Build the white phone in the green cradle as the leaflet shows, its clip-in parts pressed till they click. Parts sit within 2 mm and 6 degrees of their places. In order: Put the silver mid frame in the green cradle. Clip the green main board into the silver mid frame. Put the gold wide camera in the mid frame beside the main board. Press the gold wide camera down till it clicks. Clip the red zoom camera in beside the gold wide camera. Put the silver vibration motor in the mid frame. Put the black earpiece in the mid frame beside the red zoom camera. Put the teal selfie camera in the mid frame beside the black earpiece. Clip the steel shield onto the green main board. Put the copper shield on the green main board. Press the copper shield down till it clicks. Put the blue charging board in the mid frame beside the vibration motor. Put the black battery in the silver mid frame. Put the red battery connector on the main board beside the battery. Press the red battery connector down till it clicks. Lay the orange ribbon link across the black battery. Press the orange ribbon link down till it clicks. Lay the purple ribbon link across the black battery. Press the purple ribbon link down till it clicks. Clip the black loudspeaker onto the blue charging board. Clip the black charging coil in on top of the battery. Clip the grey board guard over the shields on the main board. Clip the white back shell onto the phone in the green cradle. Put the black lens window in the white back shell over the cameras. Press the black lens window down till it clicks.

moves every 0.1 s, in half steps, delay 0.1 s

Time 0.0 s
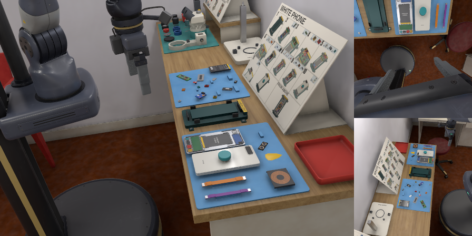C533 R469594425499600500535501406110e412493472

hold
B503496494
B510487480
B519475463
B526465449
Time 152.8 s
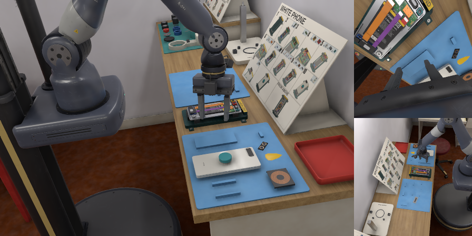C533 R515641447493598484593501463065e475511461

R567498389507552495500
R566498391505552494500
R569498389506554491500
R564502395504552492500
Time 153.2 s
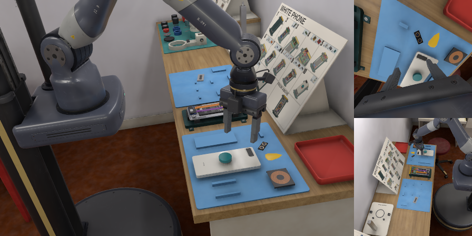C533 R530641422491599493570501429071e481520445

R563504398503552491500
R555514411503554491500
R541526433503554491500
R525532459502544492500
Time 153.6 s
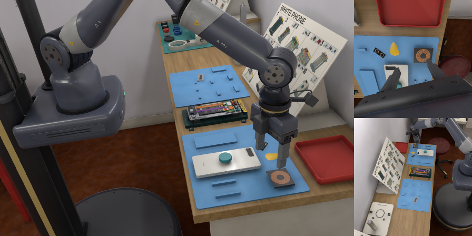C533 R544642401496600499536501407071e486533432

R510528483500530493500
R502520496499516496500
R500512500499506498500
R498504501
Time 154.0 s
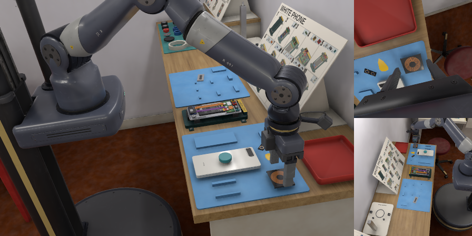C533 R547649395500600500512500401071e487540428

hold
hold
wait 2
R499498503
hold
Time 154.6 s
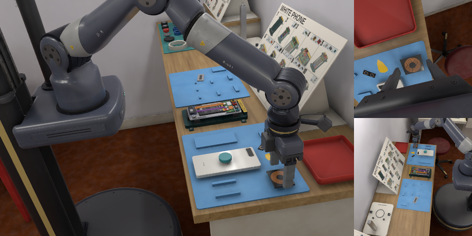C533 R547650395500600500512500401071e488540428

hold
hold
R497506502500502500494
R498512504
R499510503
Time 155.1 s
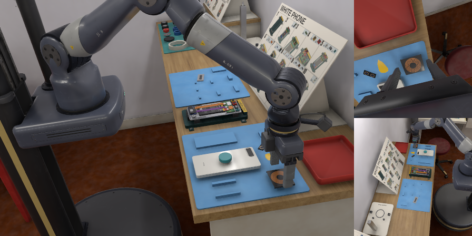C533 R547650395500600500511500401071e488540428

R498506501
R497506499
R497506499
hold
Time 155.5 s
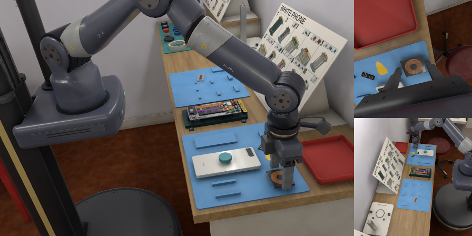C533 R547652396500600500511500401065e488542428

hold
R498496501500500500488
hold
hold
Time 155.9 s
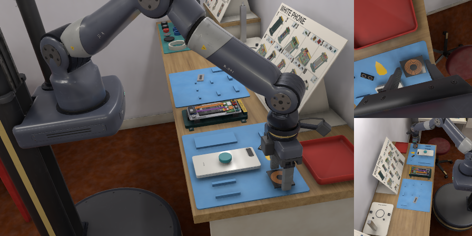C533 R547653396500600500511500401061e489542428

hold
hold
R498498501500500500494
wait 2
R500488500
R498476501
R494460509
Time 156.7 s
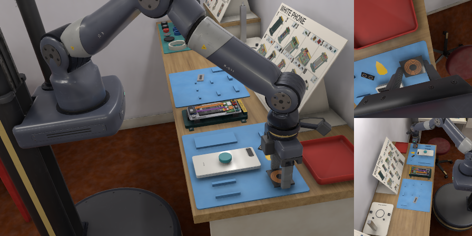C533 R548652396499600500511500401057e488541428

R489454522
R478456552
R464468581
R455480604
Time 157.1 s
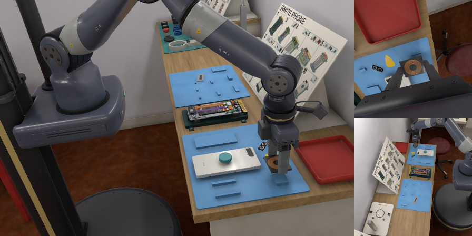C533 R546644399500600500511500401057e485533432

R449492613
R447498617
R447500614
R449500616
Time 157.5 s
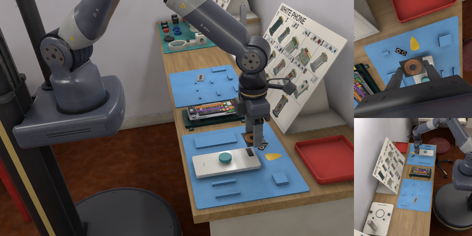C533 R535641425500600499511499401057e480520445

R450498615
R449498616
R451500612
R451502609
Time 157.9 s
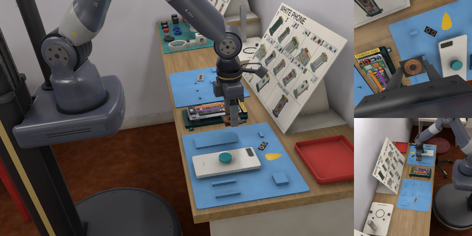C533 R524641450500600499511499401057e476512458

R454504599
R464508581
R471514564503500501500
R483518539
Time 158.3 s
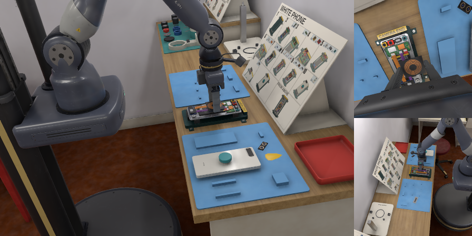C533 R515642472500600499511499401057e473509470

R493518517
R498512504
R499506498
R499502498
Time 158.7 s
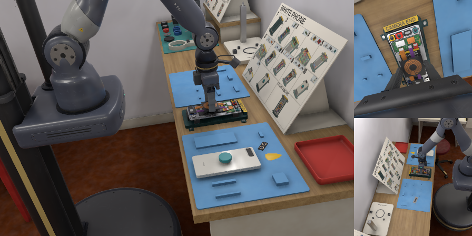C533 R513646477500600500511500401057e475511473

hold
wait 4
R501500497
hold
hold
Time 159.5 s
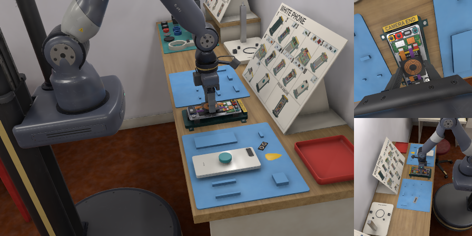C533 R513646477500600500511500401057e475511473

hold
R499502498
R500504500
R500506500
R500506500
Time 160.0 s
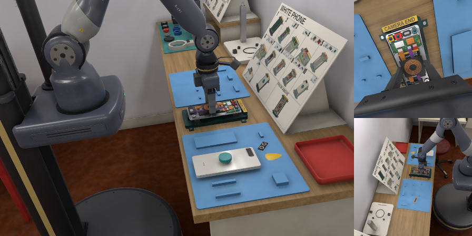C533 R513647477500600500511500401057e476512473

R499508498
R499508498
R499510498
R499512498
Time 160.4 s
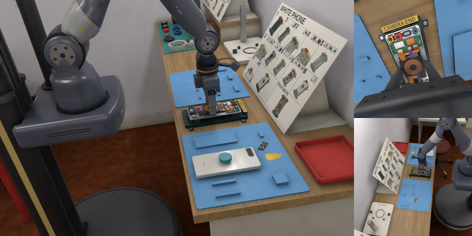C533 R513648477500600500511500401057e477512473

R499512498
hold
R499506498
R499502498
R499500498
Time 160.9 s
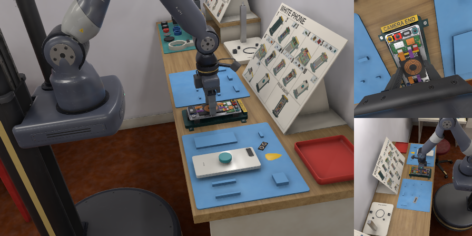C533 R513648477500600500511500401057e477513473

hold
hold
R499500498500500500510
R499500498500500500505
hold
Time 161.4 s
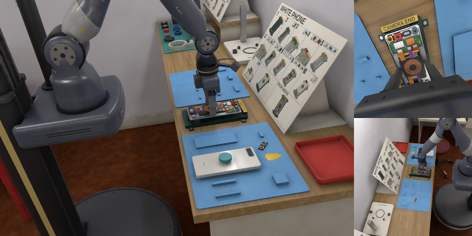C533 R513648477500600500511500401066e477513473

hold
R498494501
R497484499
R497474509
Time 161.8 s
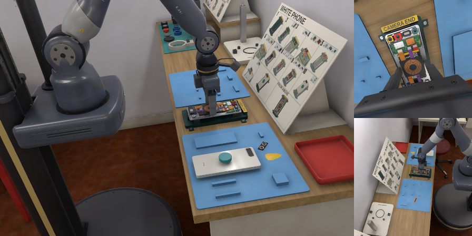C533 R513647477500600500511500401062e477512473

R498470526500502500500
R496474551500504500509
R495480581500508500500
R493490602500510500500
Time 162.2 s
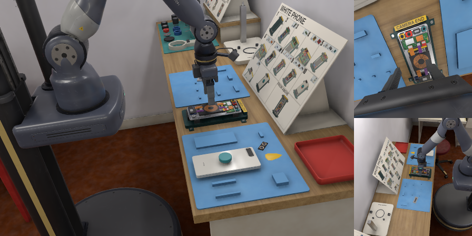C533 R512642485500600500509500400071e472509476

R492496615502508499500
R490500619502508499500
R490500623501510502500
R491500625501510502500
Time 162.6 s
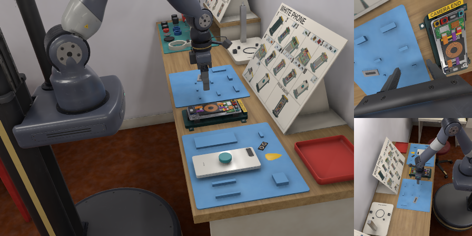C533 R511641510500600499502499400071e469510490

R491498621503508501500
R491502618502508499500
R492510608502510499500
R494520589503510501500
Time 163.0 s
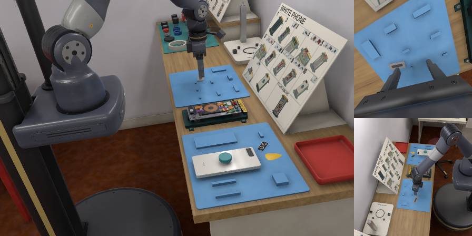C533 R509642537500600499495499400071e467515504

R496532561503510501500
R498536536502508499500
R499530513
R498518501500502500500
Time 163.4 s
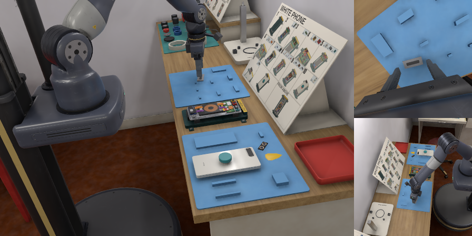C533 R509648549500600499488499401071e469522514

R499508498
hold
hold
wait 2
R501510497502500499494
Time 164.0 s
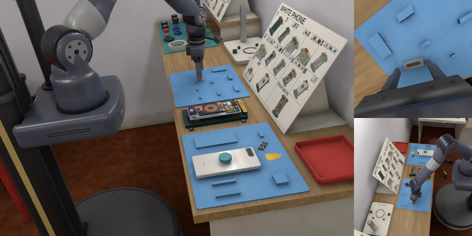C533 R509650549500600499488499401071e470524515

R501518497
R499518498
R499512498
hold
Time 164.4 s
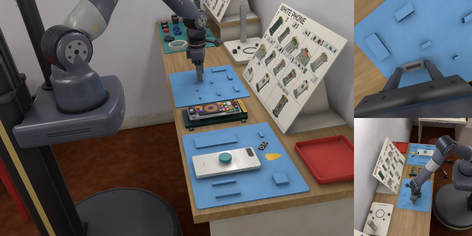C533 R509654549501600500488500401065e471526516

hold
R499498498500500500488
R499498498
hold
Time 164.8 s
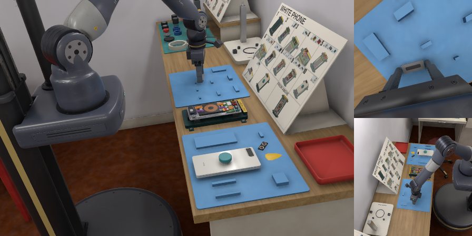C533 R509654549500600500488500401061e471526516

hold
hold
R499498498500500500494
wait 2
R499488498
R498474497
R500460493
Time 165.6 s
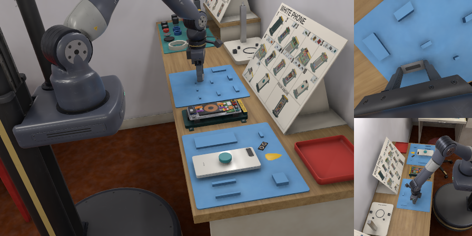C533 R509654549500600500488500401057e471526516

R504450481501498502500
R512450450500494500500
R521460418500492500500
R528476396500490500500
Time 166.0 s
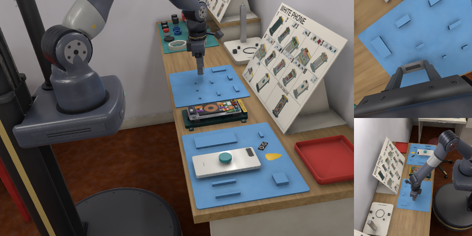C533 R510645546500600500489500401057e468519510

R530490382500490500500
R531496376499490498500
R531500379497492499500
R531500376497492499500
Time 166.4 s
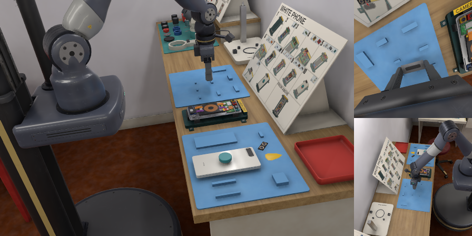C533 R516641519500600501497501400057e471514496

R532500378499490498500
R530500385499490498500
R527504394497492499500
R522510412497492499500
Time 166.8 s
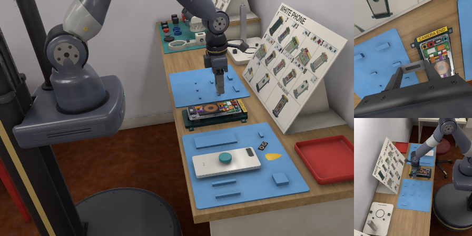C533 R523641494500600501504501400057e475513482

R515516434500490500500
R508518463
R505516482499496498500
R501512494
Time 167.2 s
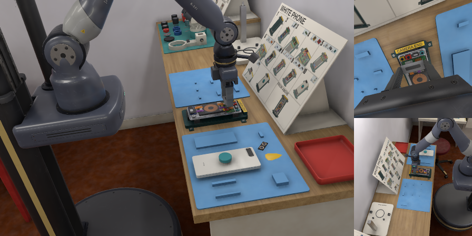C533 R527644479500600501510501401057e479515474

R499506498
hold
R498500501
hold
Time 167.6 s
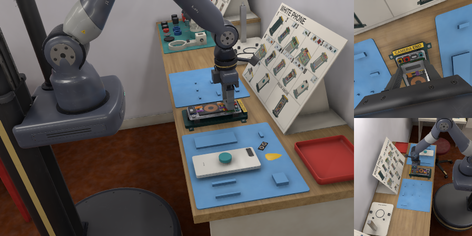C533 R527646478501600500511500401057e481516474

hold
R499500498
R499502498
R499506498
R497508499
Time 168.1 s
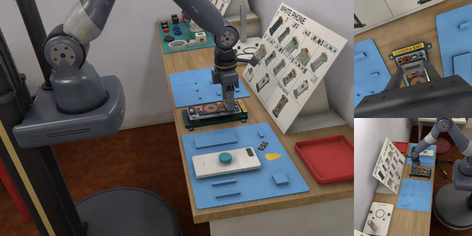C533 R527647478501600500511500401057e481517474

R497508499
R500508500
R499510498
R499512498
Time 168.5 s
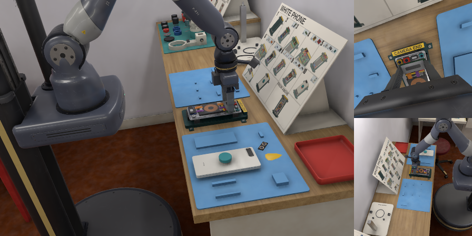C533 R527648478501600500511500401057e482517474

hold
hold
R497506499
R497500499
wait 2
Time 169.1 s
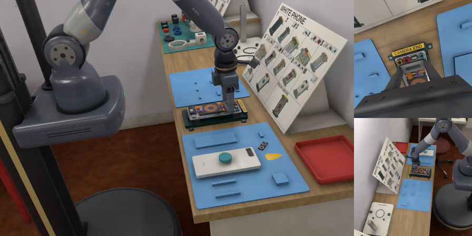C533 R527648478501600500511500401057e482517474

R497500499500500500510
R497500499500500500505
hold
hold
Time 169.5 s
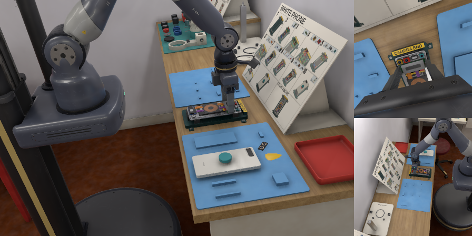C533 R527648478501600500511500401065e482517474

R499498498
R499488498
R499478496
R496470481
R493468461500500500486
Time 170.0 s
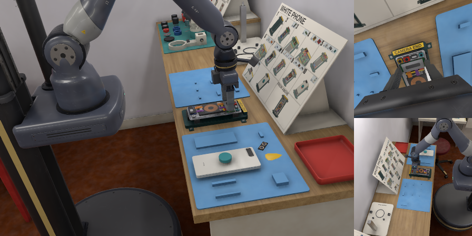C533 R527646478501600500511500401062e480516474

R488476430
R483486402
R479494385
R479498378
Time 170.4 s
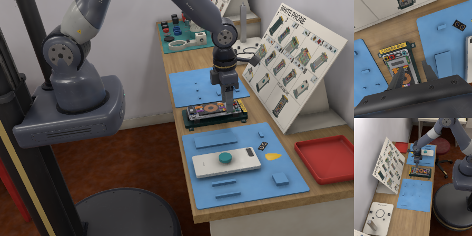C533 R525641464501600500511500401048e477512465

R479500374
R478500377498500501500
R479500381
R481502387
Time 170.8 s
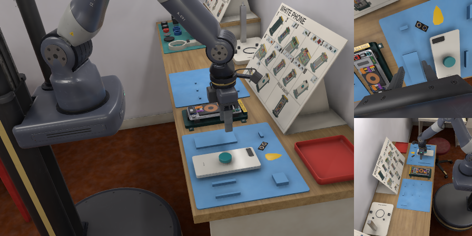C533 R520641438500600501511501401048e474512451

R484504409
R487508429
R493512454
R496514476
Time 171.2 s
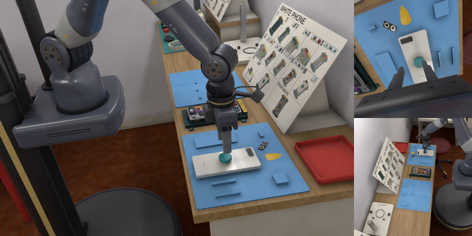C533 R517642417500600501511501401048e472514439

R497510492
R499506498
hold
hold
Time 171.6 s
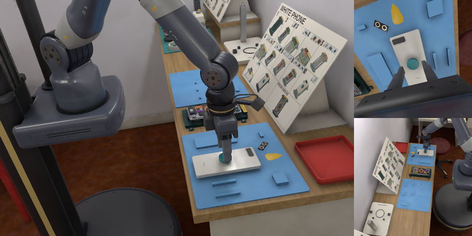C533 R516644414500600500511500401048e473516437

hold
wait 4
R498506501500500500494
R498512501
R500518500
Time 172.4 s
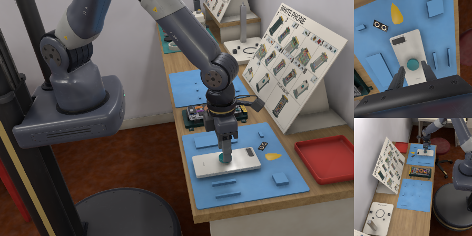C533 R516646414500600500511500401042e474516437

R500520500
R498516501
R498510501
R498504501
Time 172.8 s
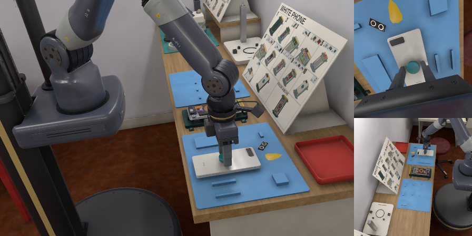C533 R516649414500600500511500401042e476519436

hold
R500498500500500500483
hold
hold
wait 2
